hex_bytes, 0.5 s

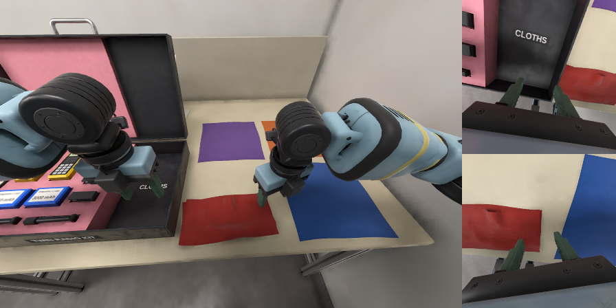R 107 354 200, -1 100 1, 91 0 40, 59. L -197 308 184, 1 100 1, 100 -1 6, 60. Base. Head 0 45. Camera 421, 0 71 71, 100 0 0

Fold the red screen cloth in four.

7E671781B7FD7EFB0281182C57F79E7F67E98017AB800800800800800
